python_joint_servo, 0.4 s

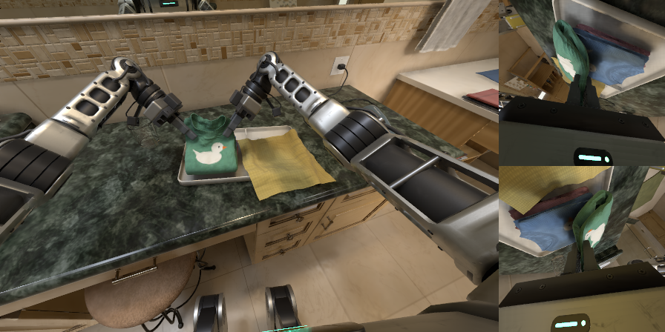R joints 72 2 -44 38 -93 97 121, 546 15 117, -28 63 -72, -95 -10 28, 8. L joints 70 21 -48 47 -83 102 116, 545 115 117, -26 -64 -72, 96 -8 -28, 7. Torso joints 316. Base. Head -6 48. Camera 118 -8 433, 67 -7 -74, -10 -99 0
right.servo_j([1.249, 0.040, -0.768, 0.667, -1.626, 1.693, 2.103])
right.gripper.move(0.008)
left.servo_j([1.221, 0.360, -0.844, 0.827, -1.447, 1.773, 2.032])
left.gripper.move(0.007)
torso.move(0.316)
base.move(0.000, 0.000, 0.000)
head.move(-0.104, 0.836)

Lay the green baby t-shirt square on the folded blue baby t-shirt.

right.servo_j([1.255, 0.028, -0.781, 0.619, -1.648, 1.647, 2.033])
right.gripper.move(0.007)
left.servo_j([1.224, 0.344, -0.854, 0.783, -1.475, 1.731, 1.965])
left.gripper.move(0.006)
